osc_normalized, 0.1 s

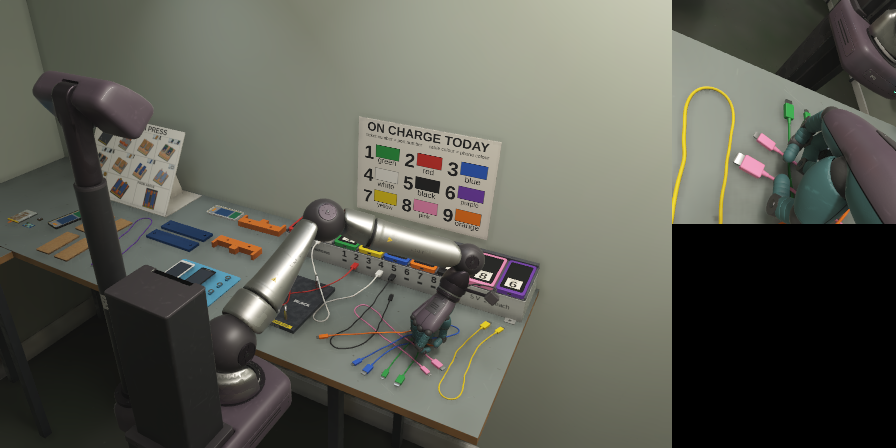R 417 -313 852, 0 0 -100, -92 39 0, 5, tips 17 32 107, 18 62 108, 7 43 74, -10 41 66, -21 39 60. Base. Camera -618 -636 1802, 76 43 -49, 49 -87 0

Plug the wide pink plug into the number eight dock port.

[-0.006, 0.000, -0.051, 0.000, 0.001, 0.014, 0.89, 0.000, 0.000, 0.000, 0.000, 0.000, 0.000, 0.000, 0.000, 0.000, 0.000, 0.000, 0.000, 0.000, 0.000, 0.000, 0.000, 0.000, 0.000]
